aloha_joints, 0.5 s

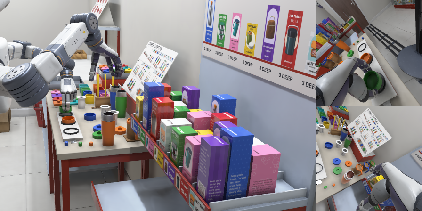R joints 104 68 -70 115 100 -81 15, 473 -250 1165, 0 0 -100, 82 57 0, 96, tips 15 -12 123, 21 106 124, 4 106 125, -13 107 122, -28 104 102. L joints 71 75 -82 126 107 -57 -48, 370 209 908, 0 0 -100, 0 100 0, 52, tips 15 -13 124, 24 -79 125, 6 -80 125, -10 -43 56, -22 -41 51. Torso joints 669. Base. Camera 228 -1577 1471, 32 90 -29, 95 -32 5
[1.241, 1.312, -1.432, 2.203, 1.864, -1.001, -0.840, 0.54, 0.015, -0.013, 0.124, 0.024, -0.079, 0.125, 0.006, -0.080, 0.125, -0.010, -0.043, 0.056, -0.022, -0.041, 0.051, 1.812, 1.192, -1.229, 2.003, 1.737, -1.411, 0.268, 1.00, 0.015, -0.012, 0.123, 0.021, 0.106, 0.124, 0.004, 0.106, 0.125, -0.013, 0.107, 0.122, -0.028, 0.104, 0.102, 0.669, 0.000, 0.000, 0.000]

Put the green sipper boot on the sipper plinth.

[1.213, 1.301, -1.446, 2.189, 1.841, -0.975, -0.855, 0.39, 0.016, -0.031, 0.121, 0.023, -0.071, 0.124, 0.006, -0.070, 0.123, -0.010, -0.043, 0.056, -0.021, -0.042, 0.051, 1.812, 1.192, -1.229, 2.003, 1.737, -1.411, 0.268, 1.00, 0.015, -0.012, 0.123, 0.021, 0.106, 0.124, 0.004, 0.106, 0.125, -0.013, 0.107, 0.122, -0.028, 0.104, 0.102, 0.669, 0.000, 0.000, 0.000]
